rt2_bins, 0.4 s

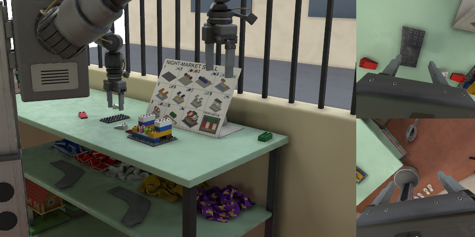R 458 -292 363, 0 0 -100, 0 -100 0, 110. L 354 557 68, 0 0 -100, 42 -91 0, 70. Base. Camera -45 -1346 560, 33 90 -27, 94 -34 0

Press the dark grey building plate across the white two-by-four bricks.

0 128 128 128 128 128 128 0 124 142 118 128 128 128 93 128 128 128
